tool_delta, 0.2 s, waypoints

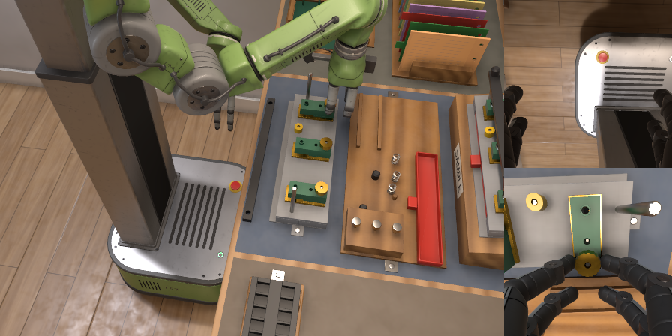R 180 801 709, 0 100 0, 17 0 99, 22, tips 19 -19 147, 18 20 146, -18 18 147, -18 -19 147. L -74 1090 955, 0 100 0, -16 0 -99, 126, tips 18 74 147, 18 -74 147, -18 -74 147, -18 74 147. Base. Camera 1692, -1 83 56, 100 1 0

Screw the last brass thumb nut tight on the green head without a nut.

R501499499499500501484t499505498i500495498m500495498r500505498 L500500500500500500500 B500500500
